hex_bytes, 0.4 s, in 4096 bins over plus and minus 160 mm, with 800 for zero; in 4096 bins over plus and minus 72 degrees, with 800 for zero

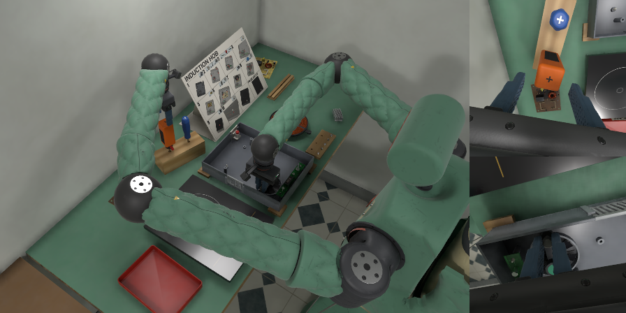R 101 1226 938, 0 100 0, -83 0 56, 13. L -243 1037 1103, 0 100 0, 62 0 -79, 64. Base. Camera 1289, 0 75 66, 100 0 0

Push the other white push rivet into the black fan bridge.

7FC800883800800800FFF8008008008008008006B0800800800
